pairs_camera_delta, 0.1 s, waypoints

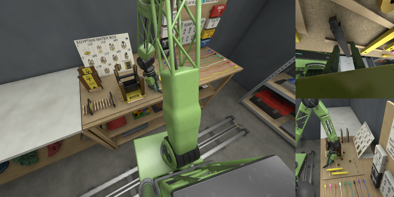R 74 -69 778, 36 72 59, 50 -69 53, 31. Camera 599, 0 -59 -81

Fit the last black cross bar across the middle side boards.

position x=+0 y=-1 z=+0 grip=-31
